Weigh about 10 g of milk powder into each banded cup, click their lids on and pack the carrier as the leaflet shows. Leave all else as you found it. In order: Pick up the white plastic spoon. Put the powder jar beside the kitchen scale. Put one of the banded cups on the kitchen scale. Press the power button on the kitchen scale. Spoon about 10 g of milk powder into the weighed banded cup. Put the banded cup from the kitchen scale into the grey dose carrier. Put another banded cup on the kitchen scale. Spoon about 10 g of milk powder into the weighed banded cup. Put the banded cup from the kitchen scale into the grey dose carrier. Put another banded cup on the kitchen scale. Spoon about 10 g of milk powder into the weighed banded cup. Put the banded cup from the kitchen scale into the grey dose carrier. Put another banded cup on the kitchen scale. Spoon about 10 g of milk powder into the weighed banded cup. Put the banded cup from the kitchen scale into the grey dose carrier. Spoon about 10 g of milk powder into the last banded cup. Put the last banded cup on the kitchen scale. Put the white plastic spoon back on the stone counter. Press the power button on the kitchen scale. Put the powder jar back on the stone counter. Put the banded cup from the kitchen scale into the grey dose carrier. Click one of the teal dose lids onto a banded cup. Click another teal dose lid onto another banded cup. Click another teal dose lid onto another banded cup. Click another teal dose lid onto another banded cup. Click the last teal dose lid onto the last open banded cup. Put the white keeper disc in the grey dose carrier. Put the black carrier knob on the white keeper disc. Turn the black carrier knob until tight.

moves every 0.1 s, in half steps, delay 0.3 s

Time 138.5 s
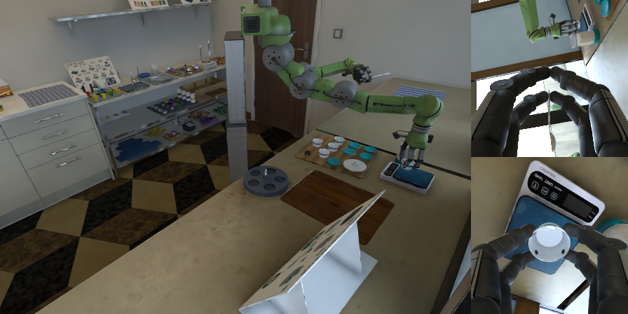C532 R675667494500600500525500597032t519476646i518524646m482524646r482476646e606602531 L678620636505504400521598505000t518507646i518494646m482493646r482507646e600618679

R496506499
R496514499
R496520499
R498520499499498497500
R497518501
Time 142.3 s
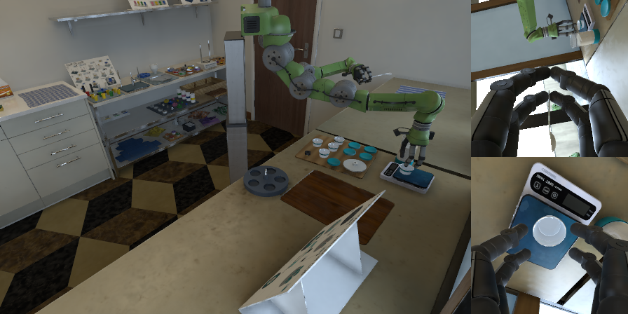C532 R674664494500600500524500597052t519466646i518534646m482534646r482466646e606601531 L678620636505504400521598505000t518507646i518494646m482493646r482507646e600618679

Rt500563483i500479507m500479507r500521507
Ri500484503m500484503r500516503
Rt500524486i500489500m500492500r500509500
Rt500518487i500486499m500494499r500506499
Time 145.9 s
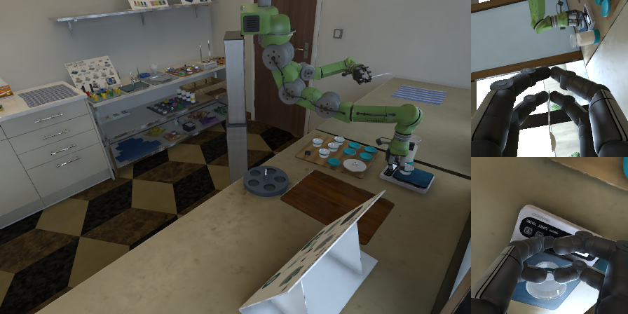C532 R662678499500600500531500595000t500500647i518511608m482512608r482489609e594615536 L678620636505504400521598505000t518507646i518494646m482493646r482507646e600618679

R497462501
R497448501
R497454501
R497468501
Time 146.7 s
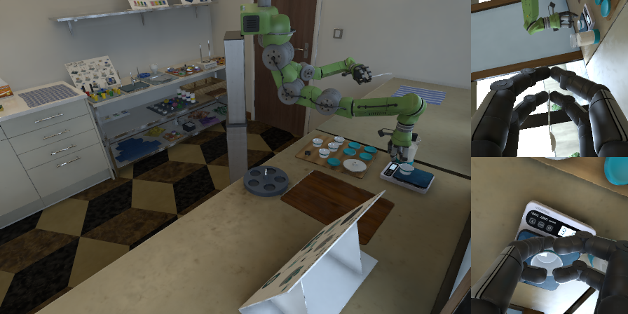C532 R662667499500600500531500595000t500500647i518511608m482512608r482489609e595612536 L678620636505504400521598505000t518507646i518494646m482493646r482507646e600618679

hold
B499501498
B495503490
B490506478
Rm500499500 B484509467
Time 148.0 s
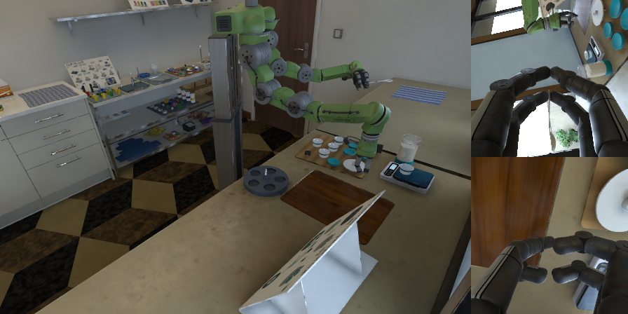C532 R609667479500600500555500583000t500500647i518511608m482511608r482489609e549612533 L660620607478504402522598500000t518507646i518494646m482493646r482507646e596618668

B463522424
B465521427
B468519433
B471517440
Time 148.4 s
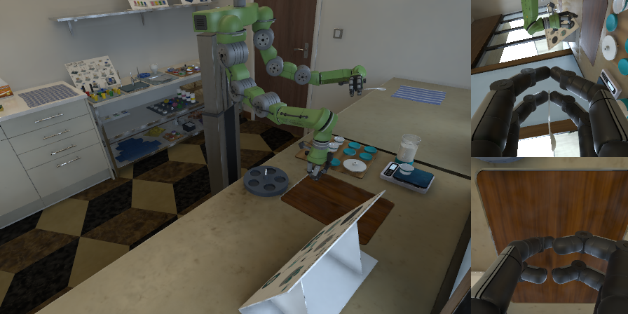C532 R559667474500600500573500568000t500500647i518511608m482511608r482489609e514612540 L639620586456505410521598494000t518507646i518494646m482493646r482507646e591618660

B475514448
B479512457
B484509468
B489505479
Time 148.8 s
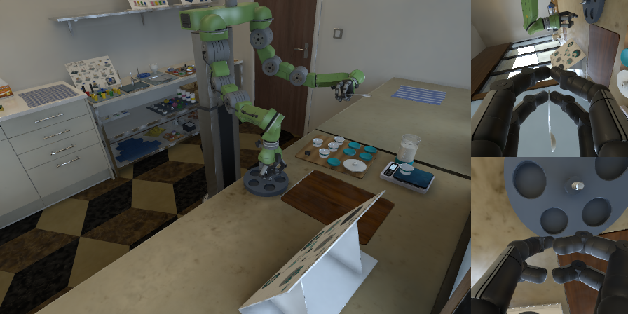C532 R517667478500600500585500552000t500500647i518511608m482511608r482489609e488612551 L618619573439504421520598490000t518507646i518494646m482493646r482507646e586618655

B495502490
hold
B502500501
B503500501
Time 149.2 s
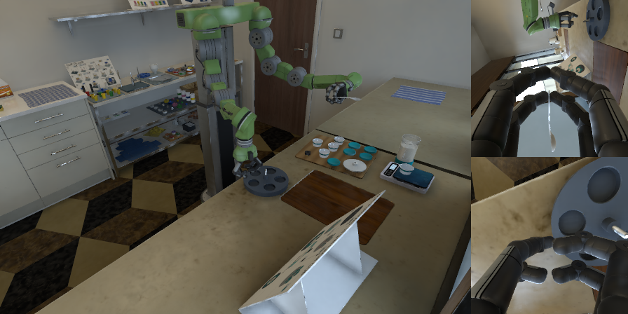C532 R500667483500600500589500545000t500500647i518511608m482511608r482489609e478612557 L608619568433504426519598489000t518507646i518494646m482493646r482507646e583618653

B503500500
B503500500
B504500500
B506500500
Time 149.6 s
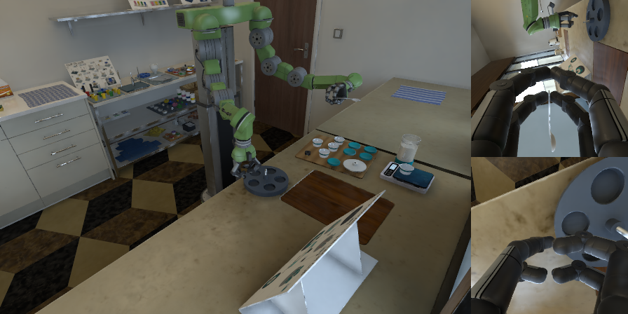C532 R501667482499600500589500545000t500500647i518511608m482511608r482489609e479612556 L609620567433504426519598489000t518507646i518494646m482493646r482507646e584618653

B506500500
B507500500
B508500500
B509500500
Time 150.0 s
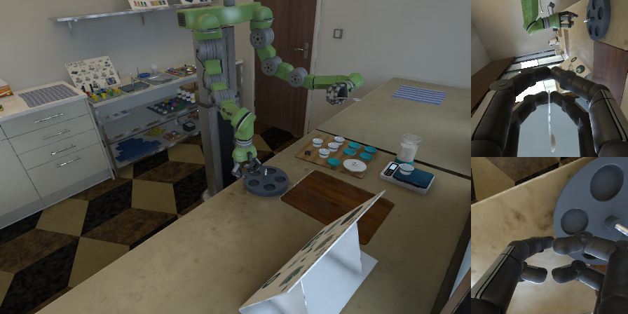C532 R502667481500600500589500545000t500500647i518511608m482511608r482489609e481612555 L610619566433504426519598489000t518507646i518494646m482493646r482507646e585618651

B509500500
B509500500
B509500500
B510500500
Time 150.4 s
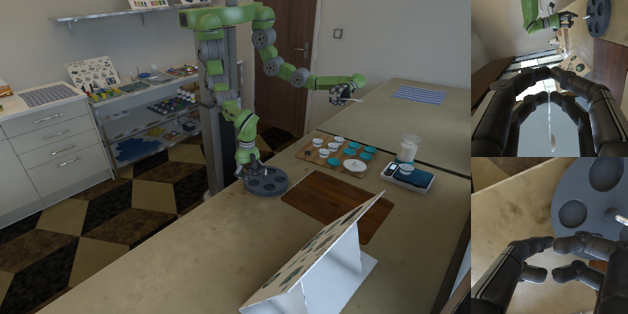C532 R504667478499600500589500545000t500500647i518511608m482511608r482489609e483612552 L612620563433504426519598489000t518507646i518494646m482493646r482507646e588618649

B510500500
B510500500
B511500500
B511500500
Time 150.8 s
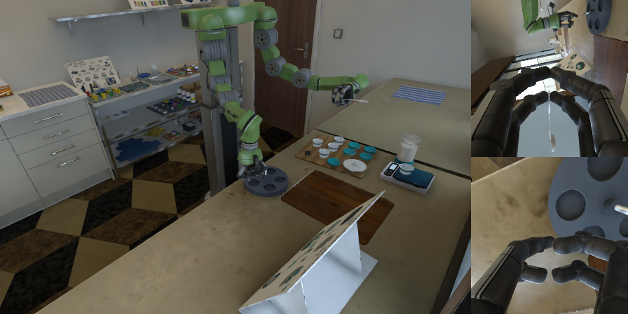C532 R507667475500600500589500545000t500500647i518511608m482511608r482489609e486612549 L615620561433504426519598489000t518507646i518494646m482493646r482507646e591618646

B511500500
B511500500
B511500500
B510500500
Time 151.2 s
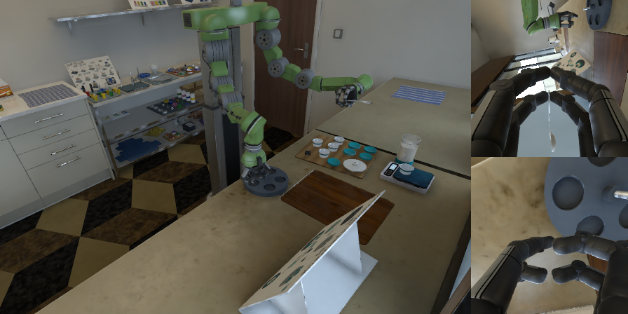C532 R510667472499600500589500545000t500500647i518511608m482511608r482489609e489612545 L618620557433504426519598489000t518507646i518494646m482493646r482507646e594618642

B510500500
B510500500
B509500500
B508500500
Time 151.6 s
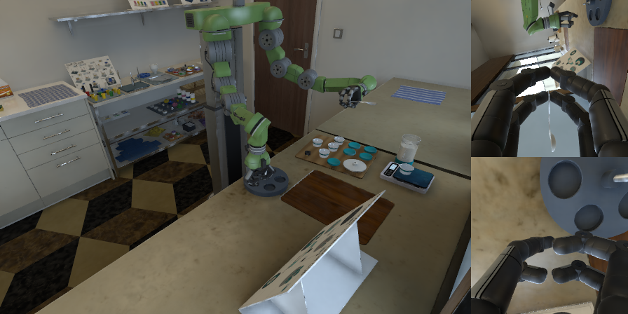C532 R513667468499600500589500545000t500500647i518511608m482511608r482489609e492612542 L622620554433504426519598489000t518507646i518494646m482493646r482507646e597618639

B508500500
B508500500
B507500500
B506500500
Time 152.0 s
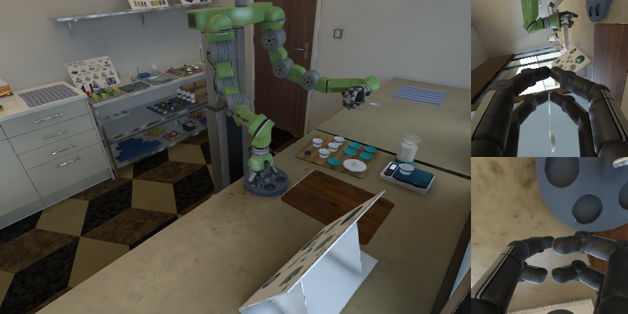C532 R516667466499600500589500545000t500500647i518511608m482511608r482489609e495612539 L624620551433504426519598489000t518507646i518494646m482493646r482507646e600618636

B505500500
B504500500
B503500500
B503500500
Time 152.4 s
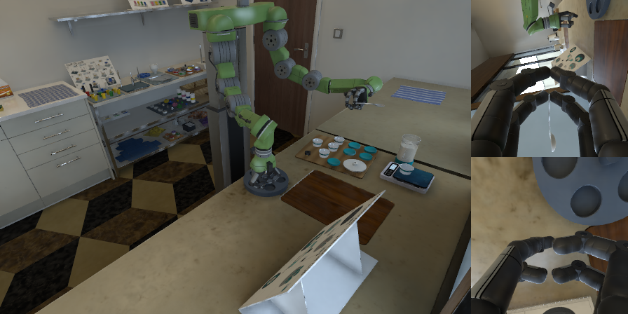C532 R518667463499600500589500545000t500500647i518511608m482511608r482489609e497612538 L626620549433504426519598489000t518507646i518494646m482493646r482507646e602618634

hold
hold
B501500500
hold
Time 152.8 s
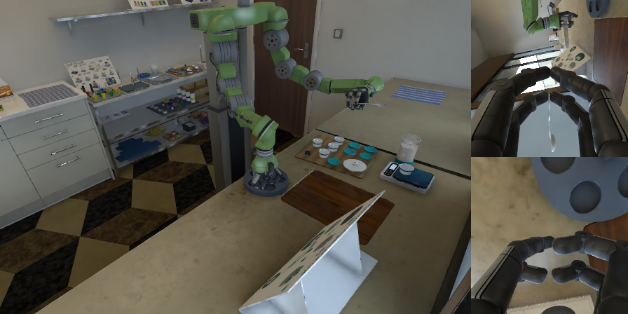C532 R519667463500600500589500545000t500500647i518511608m482511608r482489609e498612537 L627620548433504426519598489000t518507646i518494646m482493646r482507646e602618634

B503500500
B504500500
B505500500
B506500500
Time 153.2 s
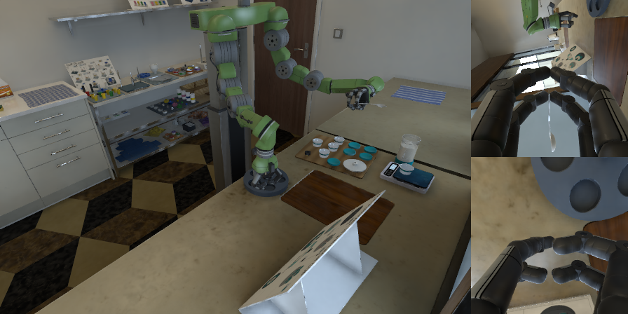C532 R519667462500600500589500545000t500500647i518511608m482511608r482489609e498612536 L627620548433504426519598489000t518507646i518494646m482493646r482507646e603618633

B508500500
B508500500
B509500500
B509500500
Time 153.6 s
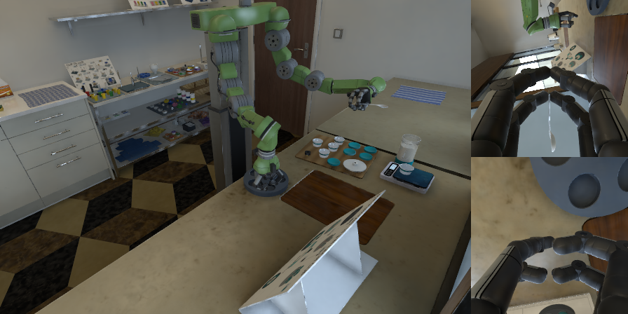C532 R521667460500600500589500545000t500500647i518511608m482511608r482489609e500612534 L629620546433504426519598489000t518507646i518494646m482493646r482507646e605618631

B510500500
B510500500
B511500500
B511500500
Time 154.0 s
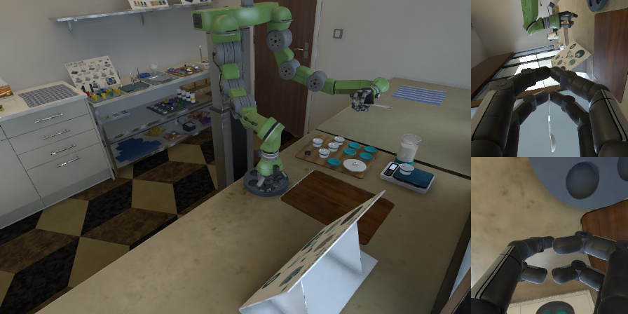C532 R524667458500600500589500545000t500500647i518511608m482511608r482489609e503612531 L632620543433504426519598489000t518507646i518494646m482493646r482507646e607618628

B510500500
B510500500
B510501500
B509501500
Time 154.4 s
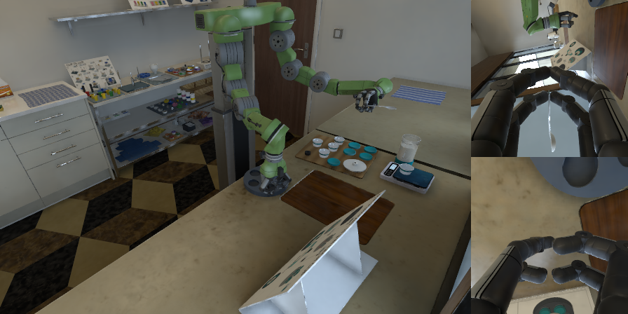C532 R527667454500600500589500545000t500500647i518511608m482511608r482489609e506612528 L635620540433504426519598489000t518507646i518494646m482493646r482507646e611618625

B508500500
B507499500
B506500500
B505500500
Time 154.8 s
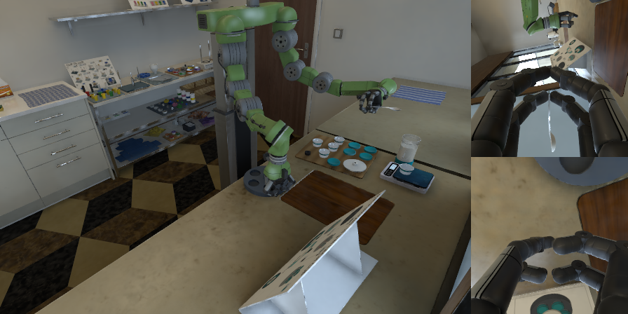C532 R530667451499600500589500545000t500500647i518511608m482511608r482489609e509612525 L638620537433504426519598489000t518507646i518494646m482493646r482507646e613618622

B504500499
hold
hold
B501500501
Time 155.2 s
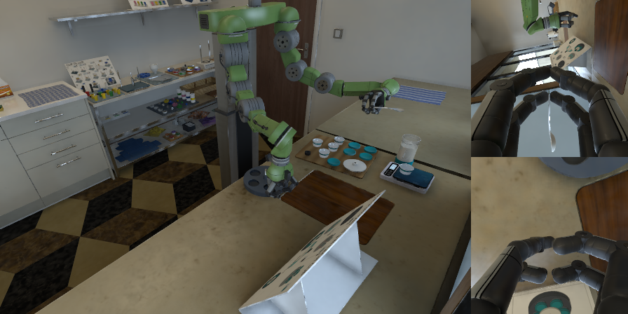C532 R531667449500600500589500545000t500500647i518511608m482511608r482489609e510612524 L640620535433504426519598489000t518507646i518494646m482493646r482507646e615618620

B502500501
B503500500
B505500499
B507500500
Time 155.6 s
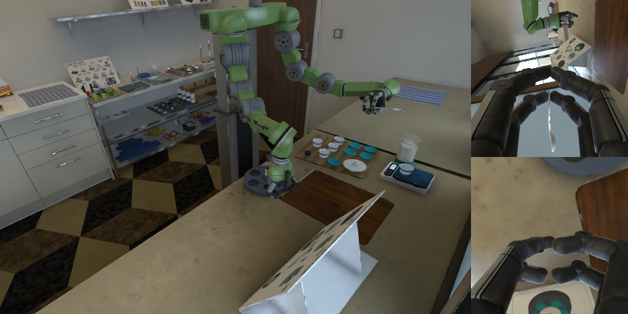C532 R532667449500600500589500545000t500500647i518511608m482511608r482489609e511612523 L640619535433504426519598489000t518507646i518494646m482493646r482507646e615618620

B508500500
B509500500
B509500500
B510500500
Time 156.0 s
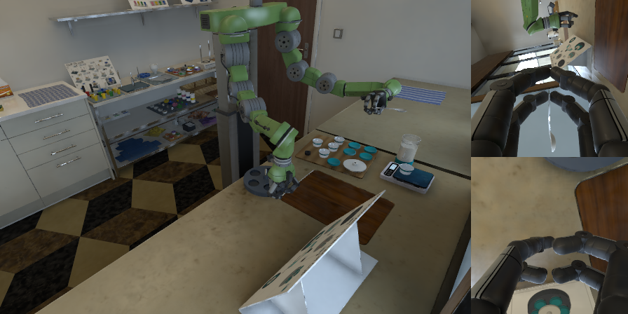C532 R533667447500600500589500545000t500500647i518511608m482511608r482489609e512612521 L642620533433504426519598489000t518507646i518494646m482493646r482507646e617618618

B510500500
B510500500
B510500500
B509500500
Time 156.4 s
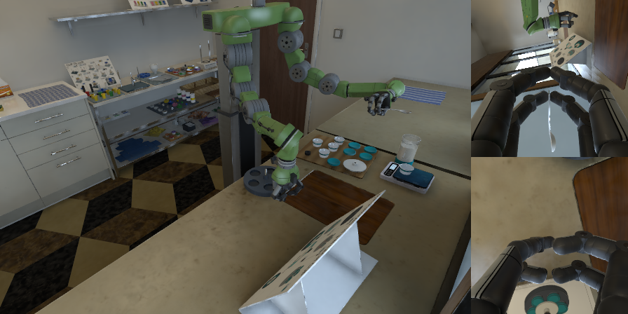C532 R536667444500600500589500545000t500500647i518511608m482511608r482489609e515612518 L644620530433504426519598489000t518507646i518494646m482493646r482507646e620618615

B508500500
B507500500
B506500500
B505500500
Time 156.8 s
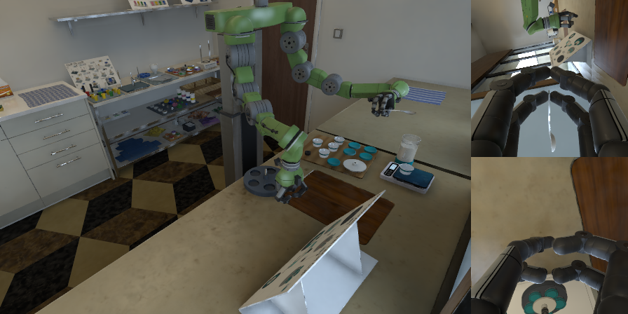C532 R539667441499600500589500545000t500500647i518511608m482511608r482489609e518612515 L647620527433504426519598489000t518507646i518494646m482493646r482507646e623618612

B503500500
hold
hold
hold
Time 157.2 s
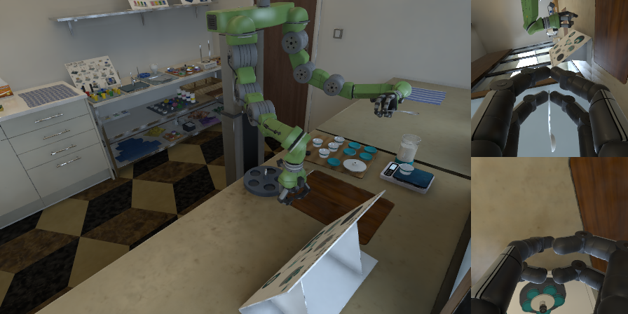C532 R541667440500600500589500545000t500500647i518511608m482511608r482489609e519612514 L649620525433504426519598489000t518507646i518494646m482493646r482507646e624618611

Rt500498501i500500502m500501502r500500502
Rt504483506i500506517m500507518r500494517
Rt507460507i500528535m500528535r500472535
Rt512441502i500552535m500552535r500448535
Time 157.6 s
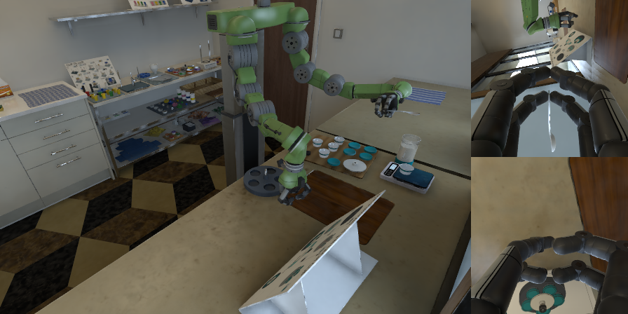C532 R541667440500600500589500545000t500500647i518511608m482511608r482489609e519612514 L649620525433504426519598489000t518507646i518494646m482493646r482507646e624618611

Rt514444494i500555520m500555520r500446520
hold
Rt506484494i500516498r500484498
Rt502495498i500505499
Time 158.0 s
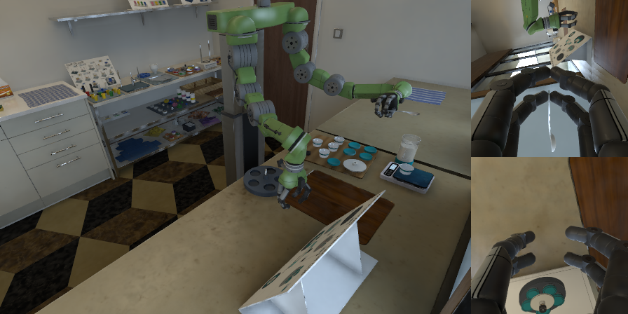C532 R541667440499600500589500545081t510451654i518548647m482548647r482452647e519612514 L649620525433504426519598489000t518507646i518494646m482493646r482507646e624618611

hold
R504498506500498500500t501506500i500496500m500496500r500504500 L497496503503498503500
R514496515500492500500t500512500i500489500m500490500r500510500 L494492504509492509500
R530494531500482500500t500512500i500489500m500489500r500512500 L494486504516488516500
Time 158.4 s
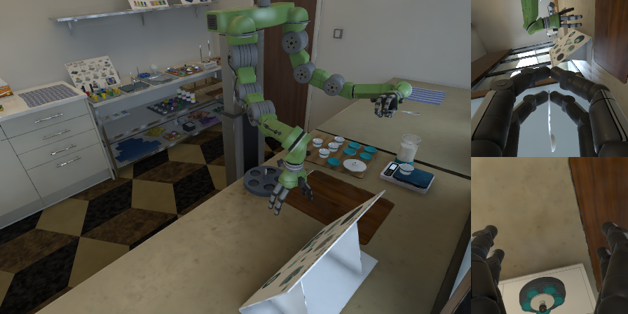C532 R541667440500600500589500545126t518426647i518574647m482573647r482427647e519612514 L649620525433504426519598489000t518507646i518494646m482493646r482507646e624618611

R551490551500470500500t500509499i500490499m500490499r500511499 L492482504520482523500
R565488564500462500500t500506500i500489500m500490500r500511500 L492478504525480527500
R574488569500456500500t500505500i500489500m500489500r500511500 L497480501526478530500
R578490570500454500500t500505500i500488500m500489500r500512500 L503480497523478531500
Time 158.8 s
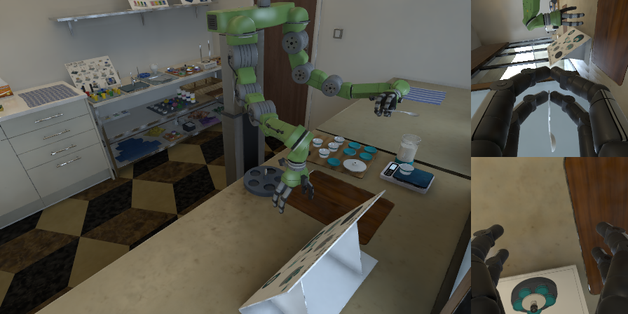C532 R546667444499600500585500553109t518438647i518563647m482563647r482438647e522613518 L648618525437506422511599499000t518507646i518494646m482493646r482507646e620620614

R578490570503456499500t500506500i500489500m500489500r500512500 L506482494523478533500
R576488570503456499500t500507500i500489500m500489500r500512500 L509482492520478534500
R576488570500454500500t500508500i500489500m500489500r500510500 L511484491518478534500
R575488571500454500500t500509500i500495500m500495500r500505500 L516486491516476535500
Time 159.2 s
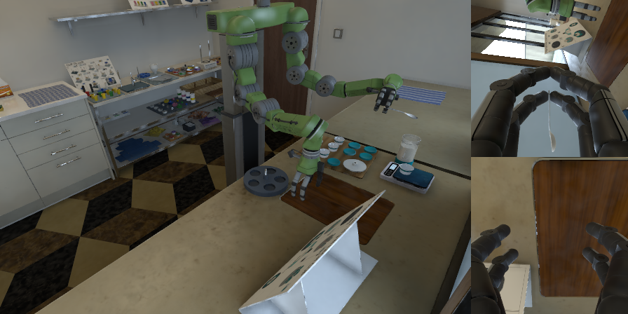C532 R562664458499600499563501578088t518446647i518549647m482550647r482451647e527614527 L649614524449509414487598518000t518507646i518494646m482493646r482507646e614621617

R575488571503456499500t500509500i500495500m500495500r500504500 L522486492513476536500
R576488570503456499500t500509500m500497500r500502500 L525488494511476537500
R576488570501456498500t500499500i500494499m500494499r500505499 L532492494511476537500
R576490570501456498500t500503500i500490499m500489499r500510499e533482522 L537494497508478539500e499498502
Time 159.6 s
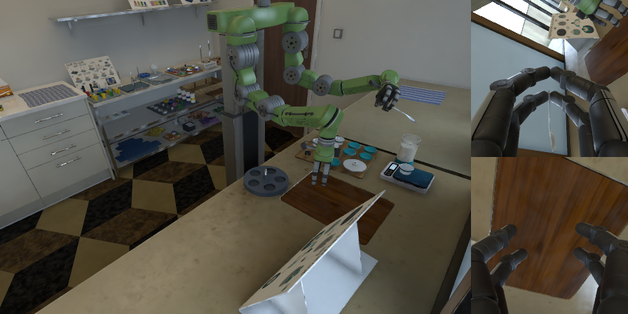C532 R579662473499600499533501594068t518456647i518539647m482540647r482462647e533614534 L652611521462510408459587526000t518507646i518494646m482493646r482507646e611620618

R573490566500456500500t500501500i500499500m500499500r500501500 L540496501504478539500
R565488559500462500500t500506500i500497500m500497500r500503500 L543498504502478539500
R544492544503474499500t500502500i500505501m500505501r500495501 L546502507501480540500
R525494525501484498500i500504500m500504500 L547504509499480540500
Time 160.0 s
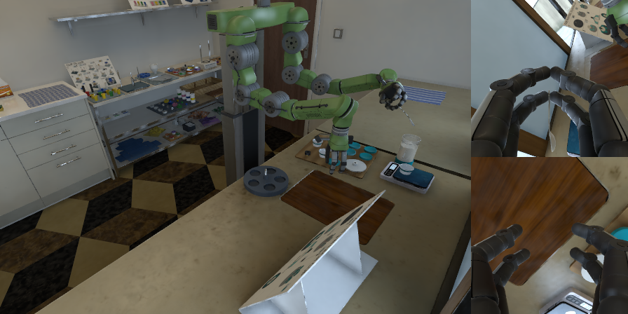C532 R596660488500600500500500600056t518460647i518532646m482532646r482468646e541610540 L660609520476507403432570523000t518507646i518494646m482493646r482507646e610620619

Rr500496500 L548508514497478539500
R499498502 L547510516496480537500
L540508513496484530500
L528508509499488523500
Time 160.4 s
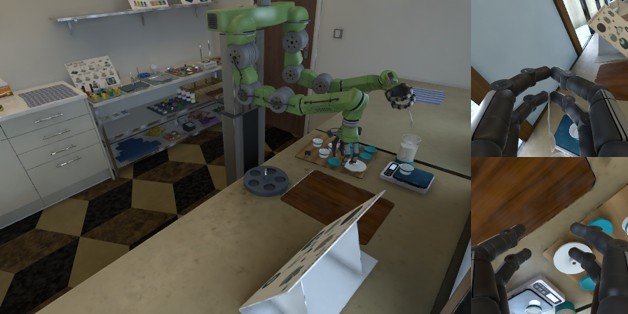C532 R606659496499600499482500598056t518463647i518535647m482536647r482465647e544609542 L672610521489503401412545511000t518507646i518494646m482493646r482507646e611619620

L513504506
L501500503499496502500
hold
hold
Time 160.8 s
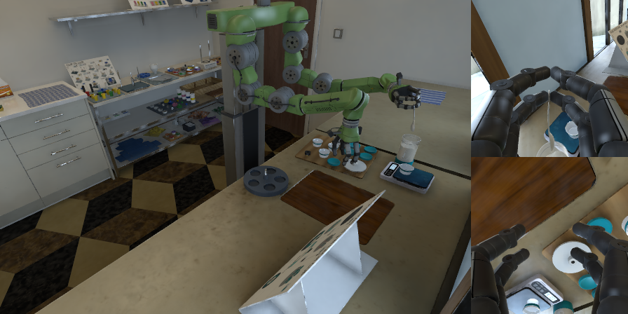C532 R606659496500600500482500598058t518463647i518537646m482537647r482464646e544609542 L680612524499500400403526501000t518507646i518494646m482493646r482507646e612619621

hold
hold
R494500498
hold
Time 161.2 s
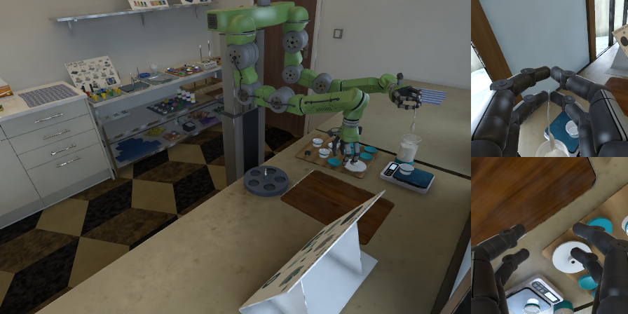C532 R606659496500600500482500598058t518463647i518537646m482537647r482464646e544609542 L680612524500500400403526500000t518507646i518494646m482493646r482507646e611619621

hold
hold
L496514501499502502500
L494532500
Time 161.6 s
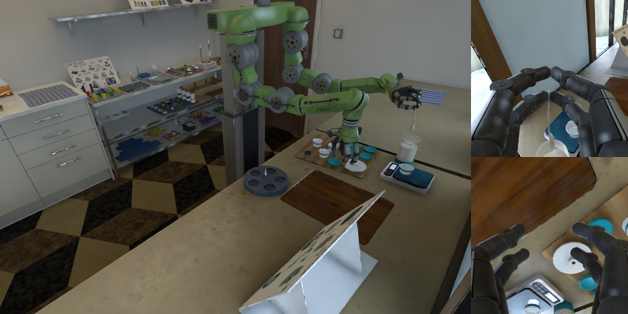C532 R605659496500600500482500598058t518463647i518537646m482537647r482464646e544609541 L680612524500500400403526500000t518507646i518494646m482493646r482507646e611619621

L494554498501500503500
L496570499501500503500
L496578501
L496574501
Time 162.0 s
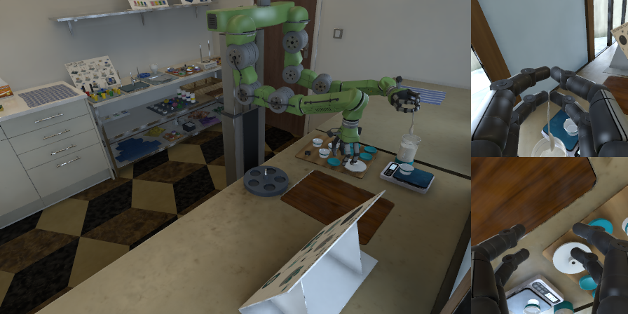C532 R605659496500600500482500598058t518463647i518537646m482537647r482464646e544609541 L680619523499500400403525501000t518507646i518494646m482493646r482507646e611621621

L496550501500500487500
L493526502501500473500
L489512503500500462500
L483512501499500458500
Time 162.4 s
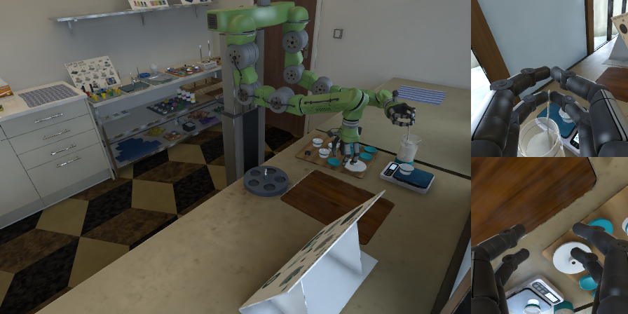C532 R605659496500600500482500598058t518463647i518537646m482537647r482464646e544609541 L680634523499500400404527501000t518507646i518494646m482493646r482507646e611625621

L479512499500500456500
L477516501500500456500
L470514501500500456500
L461514502500500456500
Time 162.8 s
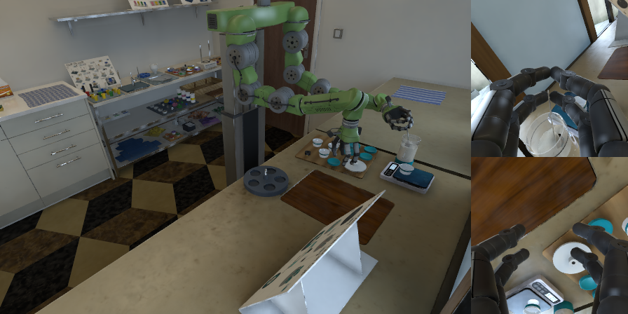C532 R605659496500600500482500598058t518463647i518537646m482537647r482464646e544609541 L677637523499500400416555501000t518507646i518494646m482493646r482508646e609628622

L455518502499500451500
L453518501499500447500
L456506500501500448500
L459490497500502449500
